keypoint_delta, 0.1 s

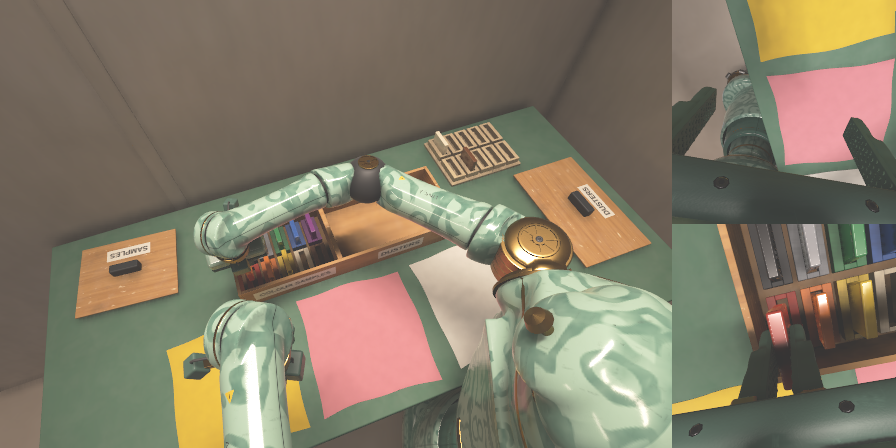R -233 756 393, -7 97 25, 94 -1 33, 12. L -108 614 120, 0 100 0, 9 0 100, 110. Base. Camera 870, -3 84 54, 100 4 0

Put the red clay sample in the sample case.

R500527501502499501494500499 L501500500 B500500500
